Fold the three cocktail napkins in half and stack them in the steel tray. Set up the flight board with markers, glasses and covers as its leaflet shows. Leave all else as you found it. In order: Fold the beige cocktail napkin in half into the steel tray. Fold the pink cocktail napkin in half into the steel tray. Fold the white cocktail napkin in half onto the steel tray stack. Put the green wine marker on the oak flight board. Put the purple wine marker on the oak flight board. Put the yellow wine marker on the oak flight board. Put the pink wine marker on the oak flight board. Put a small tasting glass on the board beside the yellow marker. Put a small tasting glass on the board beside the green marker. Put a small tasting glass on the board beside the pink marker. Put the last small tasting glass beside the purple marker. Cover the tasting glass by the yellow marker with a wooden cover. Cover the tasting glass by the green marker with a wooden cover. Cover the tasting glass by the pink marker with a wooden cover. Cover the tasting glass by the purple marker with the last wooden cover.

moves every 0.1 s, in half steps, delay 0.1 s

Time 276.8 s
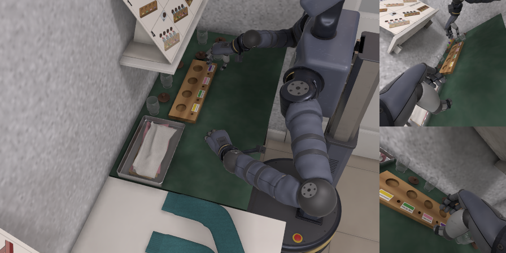C552 R509809570481598507408479532040t515519625i521574626m504574625r487575622l473577610e598802605 L510804461489594533530535411040t515481624i521426625m504426626r487425622l472423610e566731370

L500500504
R502500502
Re501496506
R500500500
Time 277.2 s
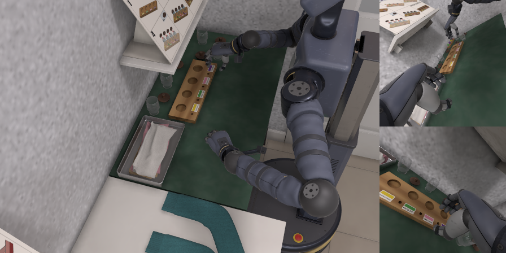C552 R508809570480598507407479532040t515519625i521574626m504574625r487575622l473577610e597802606 L510804461489594533530535411040t515481624i521426625m504426626r487425622l472423610e567732370

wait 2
Rt500499500i500502500
Rt500492501i501509502m500505501r500494498l500499499
Rt500481501i502519502m501516502r501481487l502485496
Rt500474499i503526499m502526501r502465464l505469482
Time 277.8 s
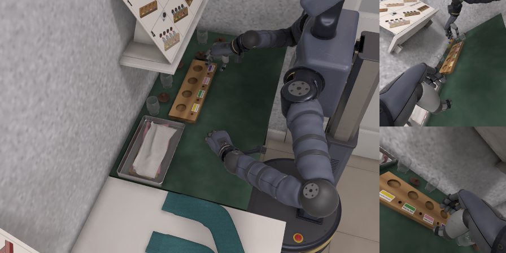C552 R508809570480598507407479532048t515515625i521580627m504577626r487572620l473576609e597801606 L510804461489594533530535411040t515481624i521426625m504426626r487425622l472423610e567732370

Rt500476497m502526499r503471455l506464461
Ri501513497r502485463l504478456
Rr501498481
Rl500500490
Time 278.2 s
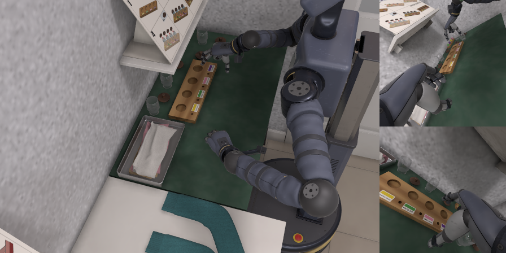C552 R508809570480598507407479532096t515489623i524604625m506605625r490539573l479538567e597801606 L510804461489594533530535411040t515481624i521426625m504426626r487425622l472423610e567732370

Rr500501495l500501496
Rm500501500r500501496l500500498
hold
R500500504t500513502i500493501m500492500
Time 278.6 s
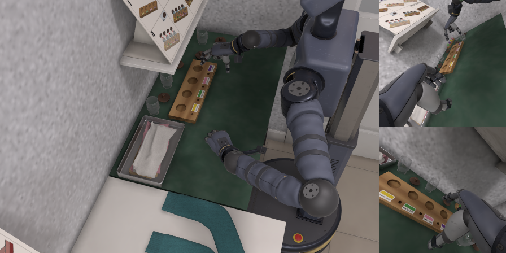C552 R508809570480598507407479532096t515488623i524606624m506606625r490540567l479539560e597801606 L510804461489594533530535411040t515481624i521426625m504426626r487425622l472423610e567732370

R497500510t500517502i500488501m500488500
R494500517t500516501i500488501m500488500
R489500527500502498500t500511500i500489500m500488500
R484500534t500511500i500489500m500488500
